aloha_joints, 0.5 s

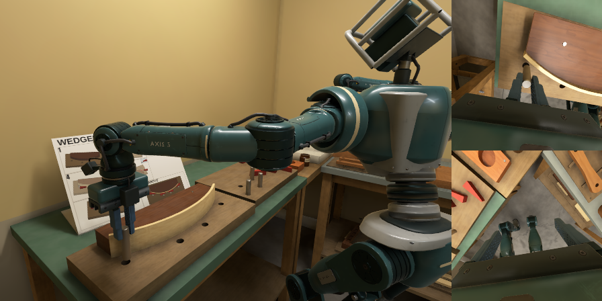R joints 106 42 -88 113 -73 97 -107, 391 -144 251, 0 0 -100, 0 -100 0, 110. L joints 94 125 -94 67 88 -88 -24, 38 759 120, 0 0 -100, 55 -83 0, 18. Torso joints 332. Base. Camera -487 716 437, 91 -33 -26, -34 -94 2
[1.634, 2.173, -1.632, 1.173, 1.544, -1.544, -0.412, 0.17, 1.858, 0.732, -1.533, 1.976, -1.282, 1.694, -1.875, 1.00, 0.332, 0.000, 0.000, 0.000]

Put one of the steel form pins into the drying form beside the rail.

[1.651, 2.158, -1.672, 1.145, 1.547, -1.517, -0.423, 0.00, 1.858, 0.733, -1.533, 1.977, -1.282, 1.694, -1.875, 1.00, 0.332, 0.000, 0.000, 0.000]
